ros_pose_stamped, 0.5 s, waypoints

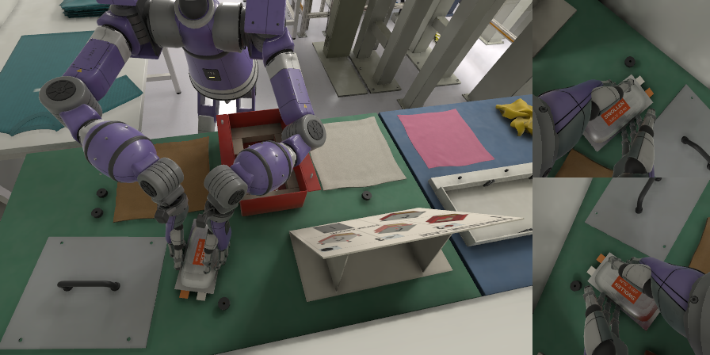R 615 75 73, 21 73 -65, 24 -68 -69, 32, tips 68 88 86, 32 128 110, 7 143 113, -22 134 108. L 615 51 78, 14 -78 -60, -30 -62 73, 33, tips 69 -88 87, 32 -128 110, 5 -145 111, -22 -135 107. Base. Camera 807 234 731, -54 -2 -84, -8 100 2
right_pose: {position: {x: 0.6151, y: 0.0745, z: 0.0728}, orientation: {x: -0.906, y: -0.070, z: -0.145, w: 0.392}}
right_gripper: {position: 0.0323}
right_thumb: {thumb_x: 0.0682, thumb_y: 0.0881, thumb_z: 0.0861}
right_index: {index_x: 0.0318, index_y: 0.1282, index_z: 0.1100}
right_middle: {middle_x: 0.0067, middle_y: 0.1426, middle_z: 0.1134}
right_ring: {ring_x: -0.0215, ring_y: 0.1343, ring_z: 0.1079}
left_pose: {position: {x: 0.6147, y: 0.0513, z: 0.0778}, orientation: {x: 0.889, y: -0.105, z: 0.132, w: 0.426}}
left_gripper: {position: 0.0335}
left_thumb: {thumb_x: 0.0686, thumb_y: -0.0879, thumb_z: 0.0866}
left_index: {index_x: 0.0320, index_y: -0.1282, index_z: 0.1101}
left_middle: {middle_x: 0.0054, middle_y: -0.1445, middle_z: 0.1113}
left_ring: {ring_x: -0.0216, ring_y: -0.1346, ring_z: 0.1070}
base: {forward: 0.0000, left: 0.0000, turn_left: 0.000}

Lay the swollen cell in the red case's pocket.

right_pose: {position: {x: 0.6152, y: 0.0788, z: 0.0936}, orientation: {x: -0.899, y: -0.072, z: -0.144, w: 0.408}}
right_gripper: {position: 0.0171}
right_thumb: {thumb_x: 0.0684, thumb_y: 0.0879, thumb_z: 0.0862}
right_index: {index_x: 0.0319, index_y: 0.1284, index_z: 0.1099}
right_middle: {middle_x: 0.0059, middle_y: 0.1275, middle_z: 0.1225}
right_ring: {ring_x: -0.0197, ring_y: 0.1239, ring_z: 0.1145}
left_pose: {position: {x: 0.6145, y: 0.0458, z: 0.0986}, orientation: {x: 0.880, y: -0.105, z: 0.128, w: 0.444}}
left_gripper: {position: 0.0168}
left_thumb: {thumb_x: 0.0687, thumb_y: -0.0879, thumb_z: 0.0869}
left_index: {index_x: 0.0313, index_y: -0.1280, index_z: 0.1101}
left_middle: {middle_x: 0.0042, middle_y: -0.1294, middle_z: 0.1215}
left_ring: {ring_x: -0.0196, ring_y: -0.1224, ring_z: 0.1157}
base: {forward: -0.0004, left: -0.0003, turn_left: 0.000}
